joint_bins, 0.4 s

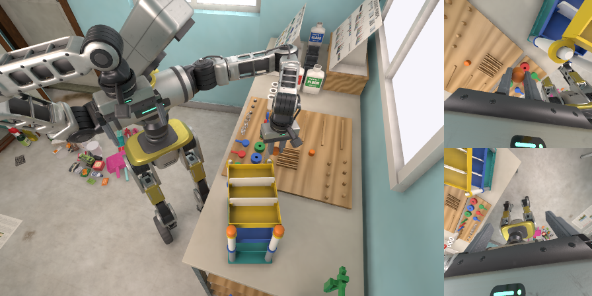R joints 156 26 -106 99 -30 98 -112, 281 -74 499, 0 0 -100, 0 -100 0, 110. L joints 101 71 -91 117 97 -97 24, 376 307 250, 0 1 -100, -38 -92 -1, 25. Torso joints 467. Base. Camera 737 -102 929, -54 30 -78, 52 85 -4

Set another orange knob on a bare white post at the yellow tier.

128 128 128 128 128 128 128 255 158 87 138 127 164 111 183 34 128 128 128 128
